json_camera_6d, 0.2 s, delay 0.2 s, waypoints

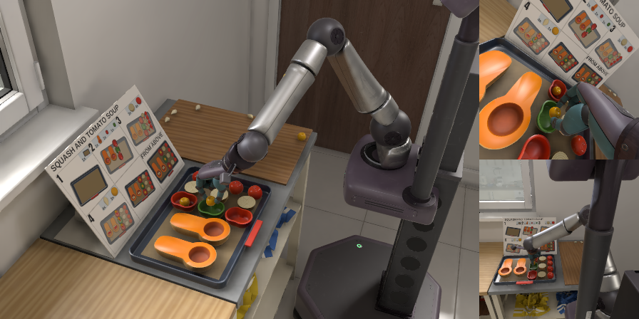R -79 107 1472, -1 78 63, -91 -27 32, 11, tips 15 29 124, 15 67 125, 6 44 71, -10 41 63, -22 40 57. Base. Camera 1080, 1 -78 -63
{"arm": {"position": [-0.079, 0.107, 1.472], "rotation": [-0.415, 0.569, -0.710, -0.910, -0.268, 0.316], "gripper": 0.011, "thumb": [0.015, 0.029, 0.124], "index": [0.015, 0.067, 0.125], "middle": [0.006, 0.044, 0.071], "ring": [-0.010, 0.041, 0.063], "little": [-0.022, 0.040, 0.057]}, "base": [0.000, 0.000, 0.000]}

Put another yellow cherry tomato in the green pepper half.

{"arm": {"position": [-0.080, 0.118, 1.483], "rotation": [-0.406, 0.573, -0.712, -0.914, -0.262, 0.310], "gripper": 0.000, "thumb": [0.015, 0.033, 0.124], "index": [0.015, 0.063, 0.125], "middle": [0.006, 0.044, 0.071], "ring": [-0.010, 0.041, 0.063], "little": [-0.022, 0.040, 0.057]}, "base": [0.000, 0.000, 0.000]}
